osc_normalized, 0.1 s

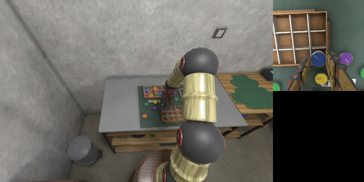R 498 -227 68, 0 0 -100, 27 96 0, 35. Base. Camera 50 165 943, 60 -20 -77, -31 -95 0

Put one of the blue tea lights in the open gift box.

[0.001, 0.001, -0.018, 0.000, 0.000, 0.000, 0.52, 0.000, 0.000, 0.000]
